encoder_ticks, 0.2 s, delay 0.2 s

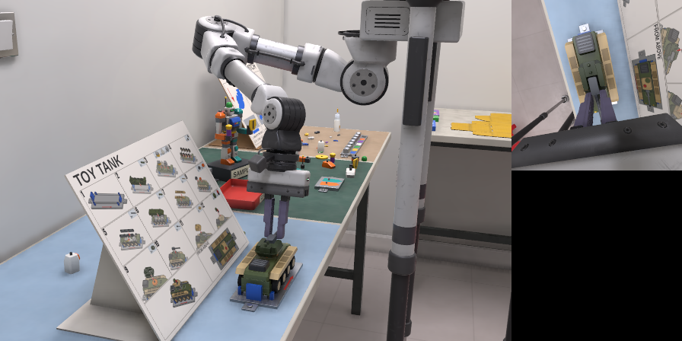R joints -8 105 -102 137 -99 63 55, 333 365 87, -1 22 -98, 100 3 0, 13. Torso joints 657. Base. Camera 5 1373 520, 33 -90 -28, -94 -34 1
1961,3242,883,3603,916,2765,2673,13,657,0,0,2048

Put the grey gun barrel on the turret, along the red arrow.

1960,3239,877,3601,911,2764,2673,23,657,0,0,2048
